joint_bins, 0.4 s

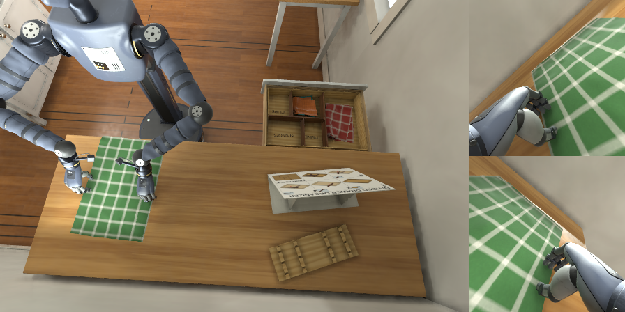R joints 75 39 -102 101 33 -63 86, 577 -156 161, 2 0 -100, 100 -8 2, 36, tips 14 21 124, 21 73 125, 4 73 125, -12 73 122, -27 75 110. L joints 76 37 -101 94 38 -55 74, 601 136 160, 2 0 -100, -100 9 -2, 36, tips 15 -21 124, 21 -72 125, 4 -73 125, -12 -73 122, -28 -75 109. Torso joints 743. Base. Camera 746 539 1202, -30 0 -95, -3 100 1

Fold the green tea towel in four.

128 128 128 128 128 128 128 67 129 132 128 128 123 127 128 122 128 128 122 128 128 123 128 128 128 128 128 128 128 128 65 128 123 128 128 134 128 128 134 128 128 135 128 128 134 128 128 128 128 128
